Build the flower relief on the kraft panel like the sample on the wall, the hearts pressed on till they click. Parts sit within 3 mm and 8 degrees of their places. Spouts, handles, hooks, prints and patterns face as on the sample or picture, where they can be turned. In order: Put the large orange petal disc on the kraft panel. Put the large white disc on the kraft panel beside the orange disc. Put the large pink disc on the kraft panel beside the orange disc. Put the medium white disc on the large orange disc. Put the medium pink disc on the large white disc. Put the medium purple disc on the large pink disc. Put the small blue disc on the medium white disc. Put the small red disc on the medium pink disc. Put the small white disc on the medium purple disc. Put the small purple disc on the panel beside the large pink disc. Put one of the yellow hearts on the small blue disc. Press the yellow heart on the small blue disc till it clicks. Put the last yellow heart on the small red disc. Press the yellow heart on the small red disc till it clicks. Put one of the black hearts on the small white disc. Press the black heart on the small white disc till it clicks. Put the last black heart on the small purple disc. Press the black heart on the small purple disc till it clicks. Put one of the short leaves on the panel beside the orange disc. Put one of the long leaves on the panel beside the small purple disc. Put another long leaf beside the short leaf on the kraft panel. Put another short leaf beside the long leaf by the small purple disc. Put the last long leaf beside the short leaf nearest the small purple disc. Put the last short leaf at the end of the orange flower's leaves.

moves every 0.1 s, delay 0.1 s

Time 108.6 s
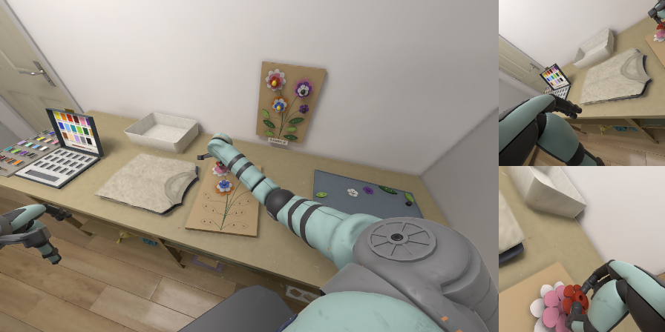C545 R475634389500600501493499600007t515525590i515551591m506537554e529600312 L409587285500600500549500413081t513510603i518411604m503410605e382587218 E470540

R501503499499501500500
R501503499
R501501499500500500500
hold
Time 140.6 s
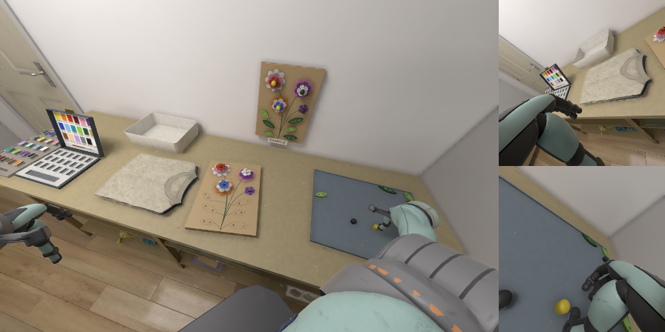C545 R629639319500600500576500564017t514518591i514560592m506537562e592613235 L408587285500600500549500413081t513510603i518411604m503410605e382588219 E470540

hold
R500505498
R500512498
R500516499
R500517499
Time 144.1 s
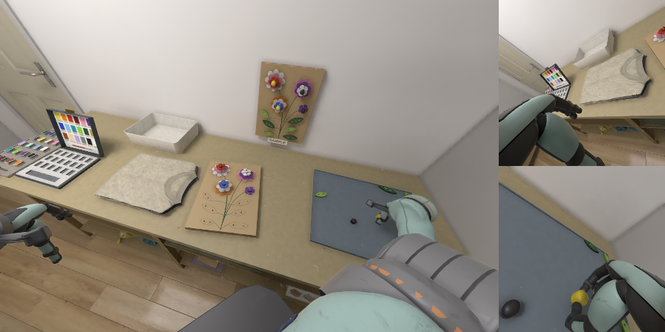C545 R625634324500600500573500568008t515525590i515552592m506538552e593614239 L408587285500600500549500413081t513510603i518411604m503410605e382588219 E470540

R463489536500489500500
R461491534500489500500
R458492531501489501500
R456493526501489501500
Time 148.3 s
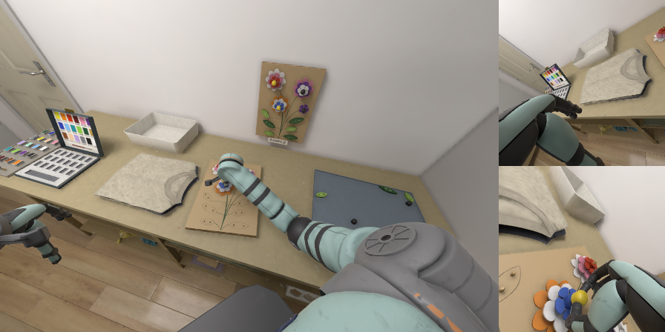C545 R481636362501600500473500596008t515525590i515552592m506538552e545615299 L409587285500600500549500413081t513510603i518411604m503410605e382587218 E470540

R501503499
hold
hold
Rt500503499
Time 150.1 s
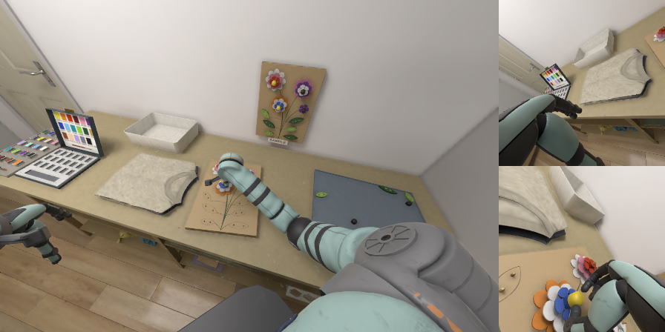C545 R481634362500600500473500596012t514522591i514557592m505537562e545616298 L409587285500600500549500413081t513510603i518411604m503410605e382587218 E470540

R501493500i501494500
Rt500502500i500494500
R501501499t500502500i501494500
R501505499t500502500i501494500
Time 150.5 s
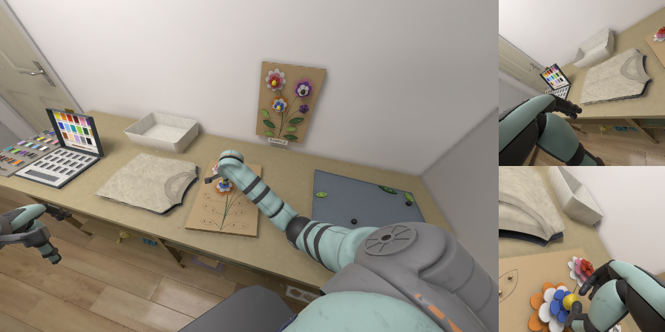C545 R482632362500600500473500596005t515526591i515550592m505537562e544615299 L409587285500600500549500413081t513510603i518411604m503410605e382587218 E470540

R501506499t500503500i501494499
R501506499t500503500
R501509499t500504500i500496500
R501511498
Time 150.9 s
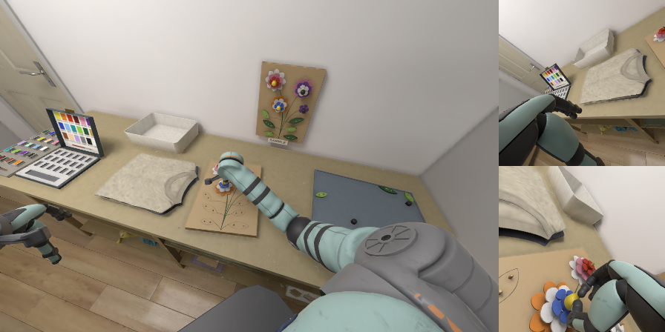C545 R481634363500600501473499596001t515528590i516546591m505537562e545615299 L409587285500600500549500413081t513510603i518411604m503410605e382587218 E470540

R502514498499499500500t500505500
R502517499
hold
Rt500504501i500501501
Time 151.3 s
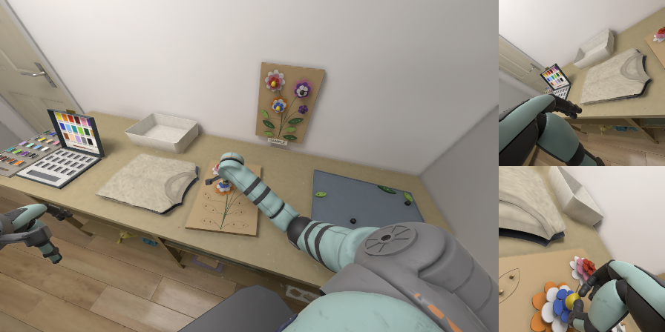C545 R481635364499600501472499596001t514528589i516547590m505537562e545615301 L408587285500600500549500413081t513510603i518411604m503410605e382588220 E470540

hold
Rt500502500i500498500
R501513500t501504500i501494500m500500499
R501505500t501500501i500498501
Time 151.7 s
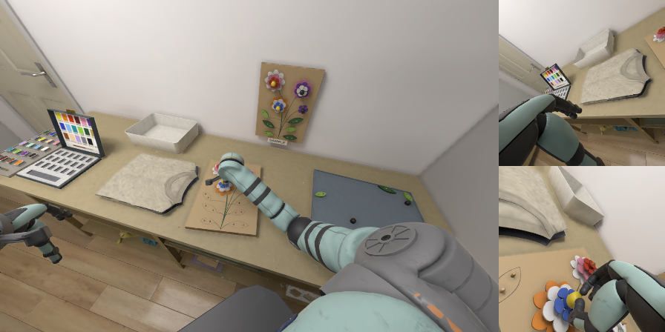C545 R481635364499600501472499596001t514529588i516549589m505537562e545616300 L408587285500600500549500413081t513510603i518411604m503410605e382588220 E470540

R502494500t500494504i499506503
R507482499500502499500t499491503i498511502m500500501e499499501
R516473496500504500500t499490503i498511502e500499500
R533480493500508500500t500494501
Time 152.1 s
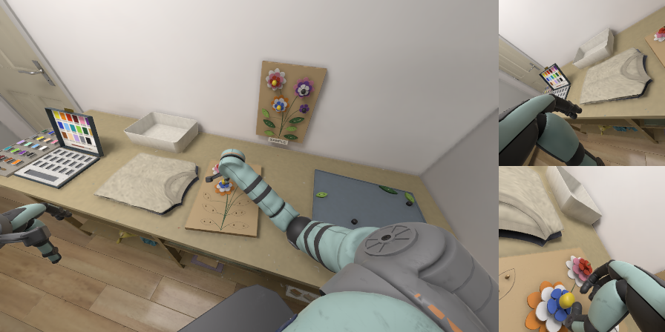C545 R484630362500600500474500597011t514523591i515556591m505537562e545615298 L409587285500600500549499413081t513510603i518411604m503410605e382587217 E470540

R547492492500512500500t500497499
R552498492500514500500i500501500
R553499493500514499500
R553500494500514499500e522508482
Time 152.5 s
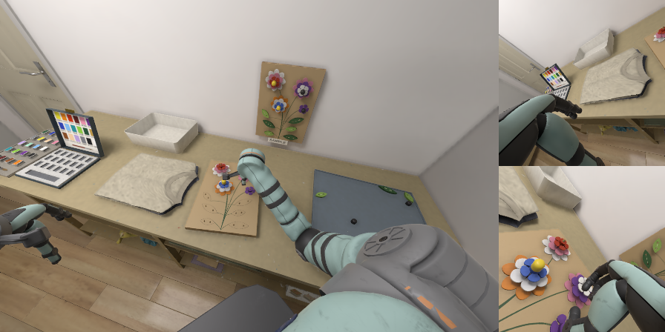C545 R503627359499600500491500600017t514519590i514560592m505537563e551619292 L409587285500600500549500413081t513510603i518411604m503410605e382587218 E470540

R553500494500514499500e522506483
R553499494500513499500e520505483
R553499495500513500500e520504484
R554499496500513500500e520502486
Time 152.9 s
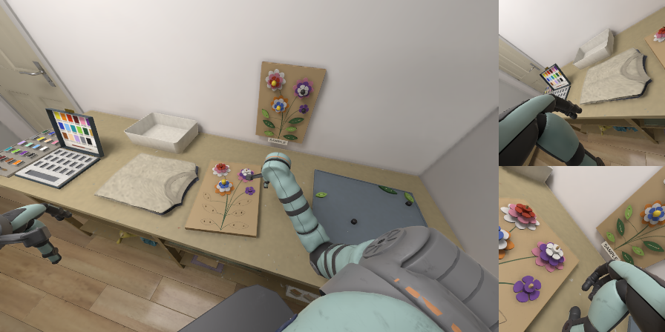C545 R526627356500600500512500599017t514519590i514560592m505537563e560623284 L409587285500600500549500413081t513510603i518411604m503410605e382587218 E470540

R553499497499513499500e519501487
R553500498499513499500
R553500498500513499500
R553499497500512499500
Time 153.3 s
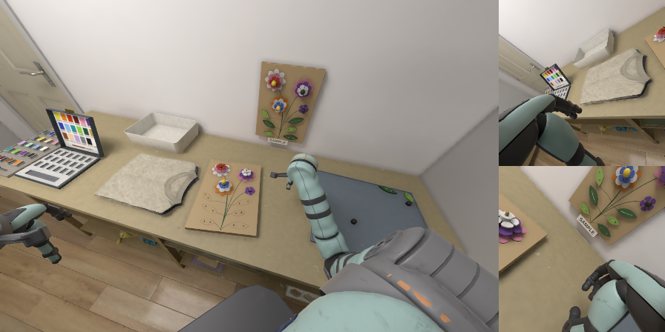C545 R550627355499600500531500595017t514519590i514560592m505537563e569623278 L408587285500600500549500413081t513510603i518411604m503410605e382587218 E470540

R552498496500512499500e521496490
R552499494500512499500e522496489
R552499492500512500500e519496487
R551499489500513500500e517496486
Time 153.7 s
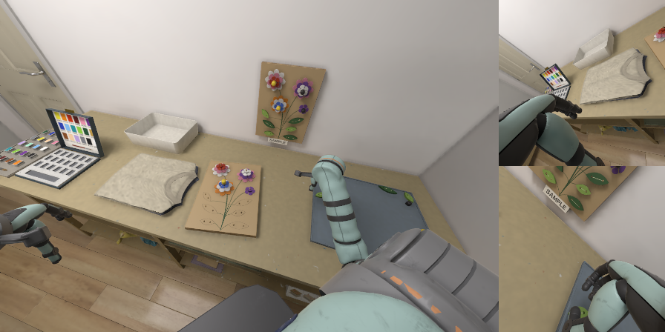C545 R573627353500600500548501588017t514519590i514560592m505537563e578622272 L408587285500600500549500413081t513510603i518411604m503410605e382587218 E470540

R550499485500513499500
R549499482500513499500
R548498479500513499500
R546499477500512499500
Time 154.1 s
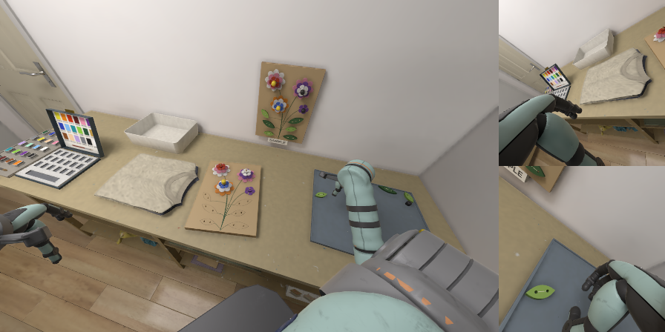C545 R595627346499600500564501577017t514519590i514560592m505537563e585620265 L408587285500600500549500413081t513510603i518411604m503410605e382588218 E470540

R545499475500512499500
R546499475500513499500e513494480
R546500475500513500500e514493481
R546501476500512500500
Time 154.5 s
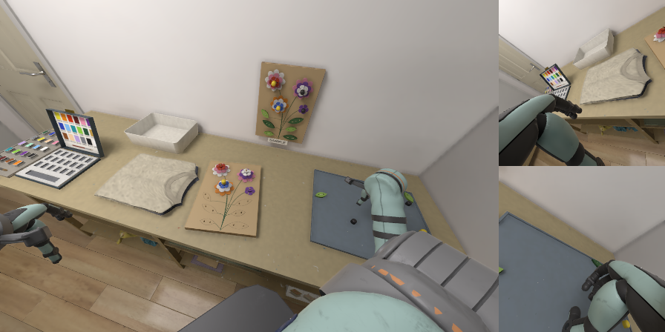C545 R616627336500600500578500563017t514519590i514560592m505537563e590618256 L408587285500600500549500413081t513510603i518411604m503410605e382588218 E470540

R547502478500513499500
R548502480500513499500
R548503481500513499500
R549505482500513499500
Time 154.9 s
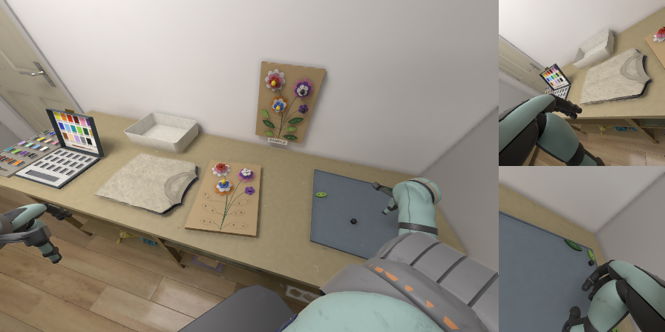C545 R637629326499600500588501547017t514519590i514560592m505537563e595615250 L408587285500600500549500413081t513510603i518411604m503410605e382588218 E470540

R549505484500513499500
R549505485500513499500
R549506485500513499500
R546507486500513499500e516486505
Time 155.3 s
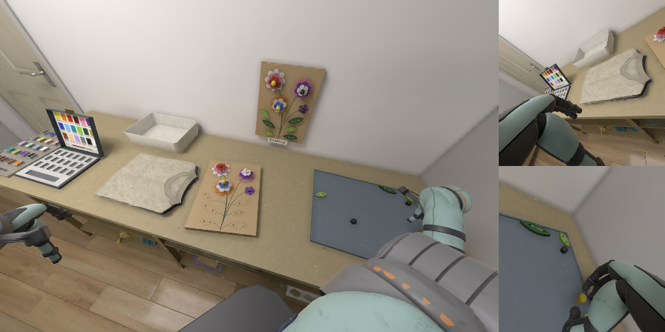C545 R659632319499600500596501528017t514519590i514560592m505537563e601610250 L408587285500600500549500413081t513510603i518411604m503410605e382588218 E470540

R541508488500511499500
R526512492500507499500
R509514497
R501508499
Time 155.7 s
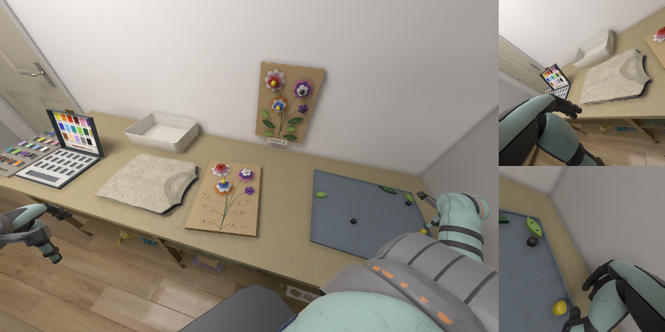C545 R673637315500600500599500514017t514519590i514560592m505537563e606605252 L408587285500600500549500413081t513510603i518411604m503410605e382588218 E470540

R499502499
hold
hold
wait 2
R499498499
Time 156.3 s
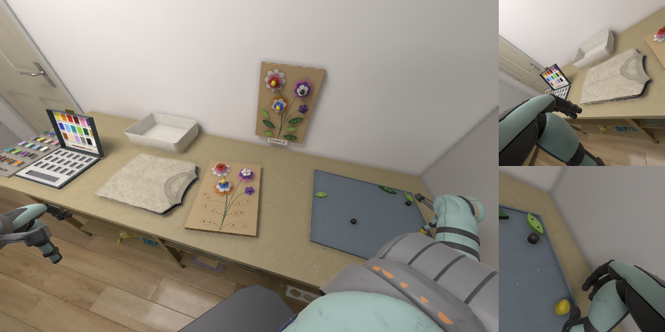C545 R673639315500600500599500515017t514519590i514560592m505537563e606606252 L408587285500600500549500413081t513510603i518411604m503410605e382588218 E470540

R498498499
hold
hold
hold
R500505499
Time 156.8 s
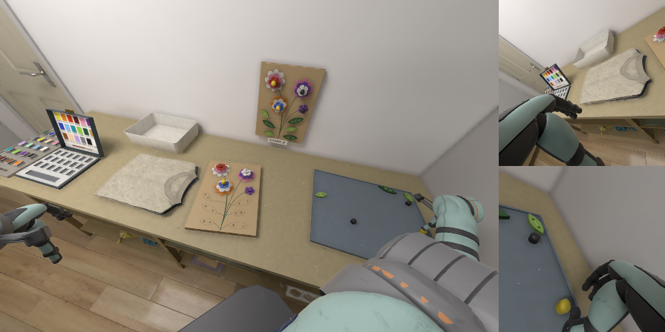C545 R673639315500600500599500515017t514519590i514560592m505537563e606606252 L408587285500600500549500413081t513510603i518411604m503410605e382588218 E470540

R500512499
R499515499
R499516498
R499513498
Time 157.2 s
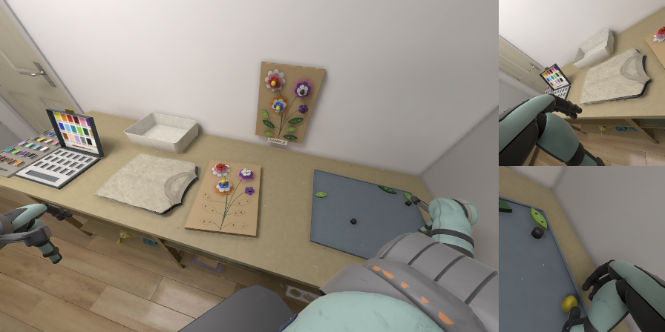C545 R673644315500600500599500515017t514519590i514560592m505537563e605607252 L408587285500600500549500413081t513510603i518411604m503410605e382588218 E470540

R500508499501500500500
R500503499
hold
hold
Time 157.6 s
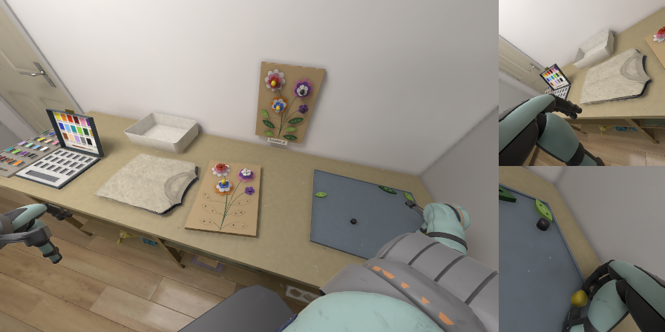C545 R673649314500600500599500515017t514519590i514560592m505537563e604608252 L408587285500600500549500413081t513510603i518411604m503410605e382588218 E470540

Rt500502501i500497500
Rt501505500i501495500
Ri501495500
Ri500495500
Rt500502500i500495500
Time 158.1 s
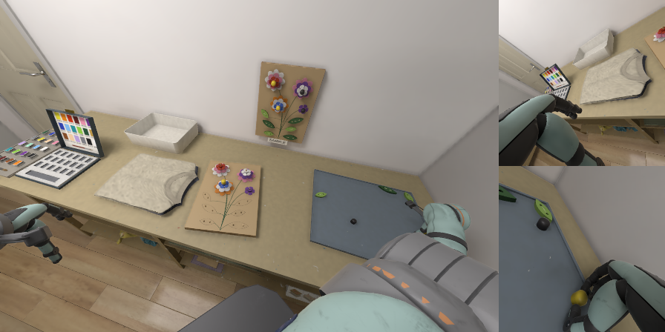C545 R673649314500600500599500515012t515522590i515556592m505537563e604608252 L408587285500600500549500413081t513510603i518411604m503410605e382588218 E470540

Rt500502500i501495500
Rt499500500i500498499
Rt500500499i501498498m500500499
Rt500503498i500496497m500500497
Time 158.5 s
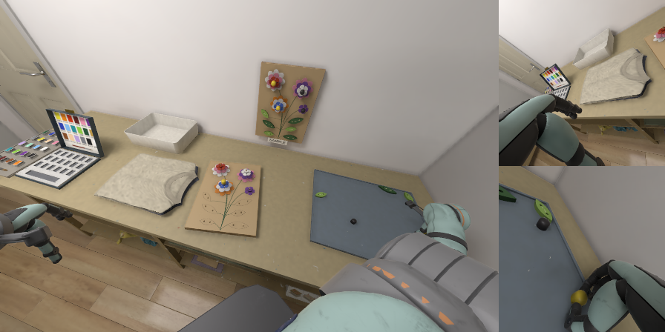C545 R673649314500600500599500515009t514523591i515552592m505537563e604608252 L408587285500600500549500413081t513510603i518411604m503410605e382588218 E470540

hold
Rt501504499i501496499m500500497
Rm500500497
Ri501495499
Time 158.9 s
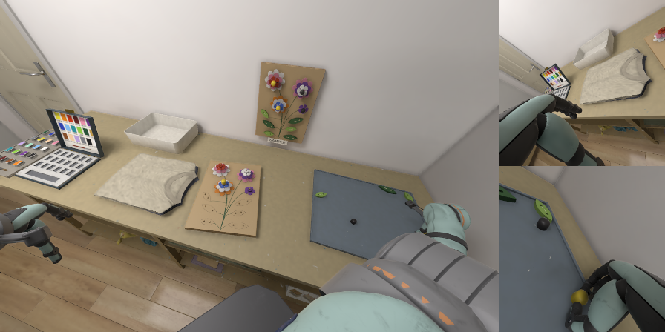C545 R673649314500600500599500515007t515525590i515552591m505537559e604608252 L408587285500600500549500413081t513510603i518411604m503410605e382588218 E470540

Rm500500497
hold
hold
Rm500500498
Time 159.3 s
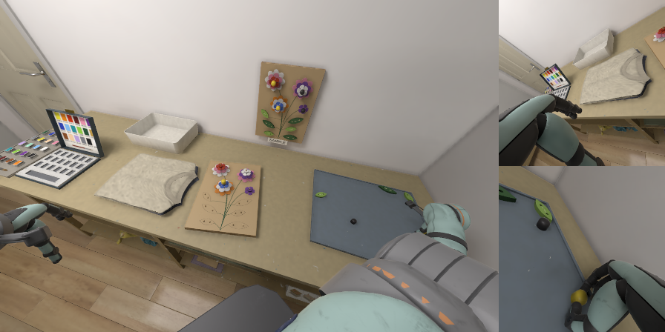C545 R673649314500600500599500515007t515525590i515551592m505537556e604608252 L408587285500600500549500413081t513510603i518411604m503410605e382588218 E470540

R500496499
R500489499
R499482500m500501498
R494471501500499500500
R487463503500498500500
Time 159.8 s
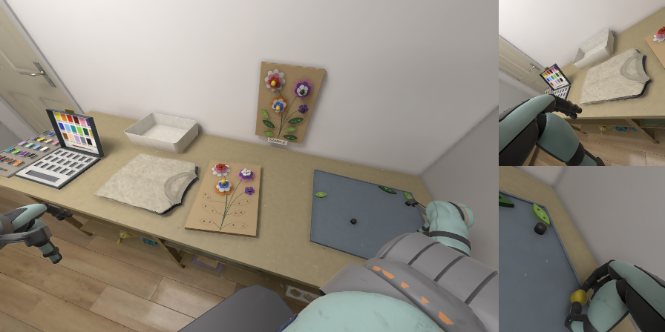C545 R673645315500600500599500515007t515525590i515551592m505537554e604607252 L408587285500600500549500413081t513510603i518411604m503410605e382588218 E470540

R473469509500494500500
R458480514500490500500e491509498
R451487517499489500500e488511499
R450490517499489501500
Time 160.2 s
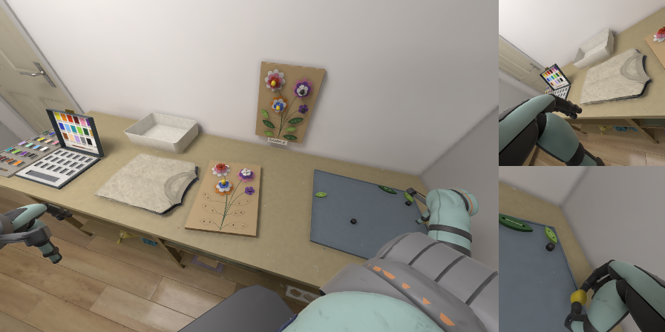C545 R661632319501600501597499523008t515525590i515551592m505538552e602609251 L408587285500600500549500413081t513510603i518411604m503410605e382588218 E470540

R450492518500489501500
R449493518500488501500
R449493518500488501500
R450494519500489501500
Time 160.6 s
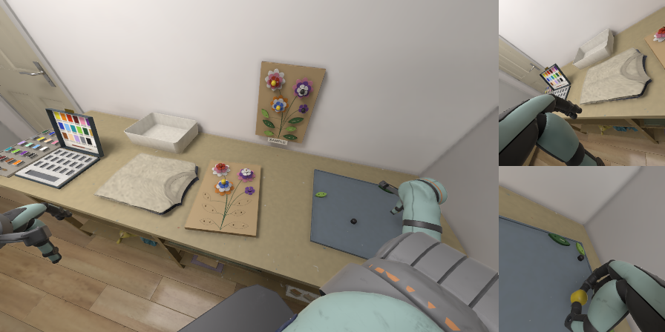C545 R639629327501600500592499540008t515525590i515551592m505538552e595614253 L408587285500600500549500413081t513510603i518411604m503410605e382587218 E470540

R450496520500489501500e486508513
R450496521500488501500
R451496521500488501500
R451497521500489501500
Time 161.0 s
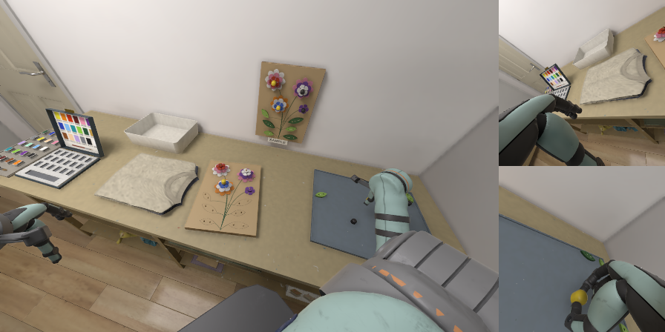C545 R617627337500600500583500555008t515525590i515551592m505538552e589619259 L408587285500600500549500413081t513510603i518411604m503410605e382587218 E470540

R451498521500489501500
R451498521500488500500e486504518
R451499521500488500500e487502518
R452499520501489501500e484502519
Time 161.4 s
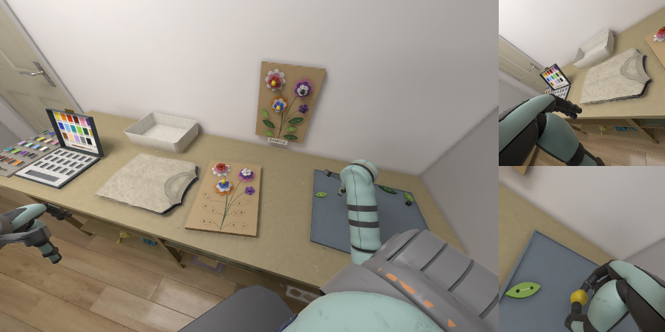C545 R595627347501600500572500569008t515525590i515551592m505538552e581621267 L408587285500600500549500413081t513510603i518411604m503410605e382587218 E470540

R451498519501489501500e483502519
R451498518500488501500e483501520
R450499517500488501500e482500519
R449499516500488501500e482500518
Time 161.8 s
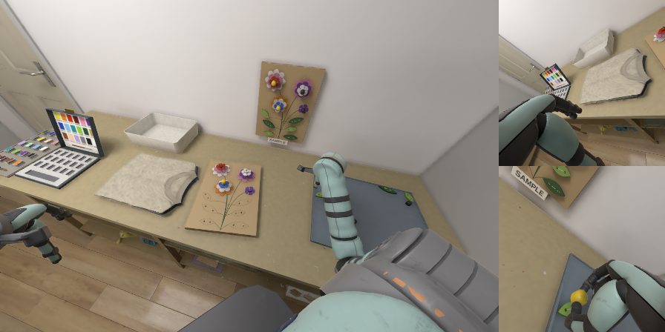C545 R573627356500600500559500581008t515525590i515551592m505538552e574622276 L408587285500600500549500413081t513510603i518411604m503410605e382587218 E470540

R450498514500488500500e482499519
R450498513500489500500e482498518
R449498513501489501500
R449498513501488501500
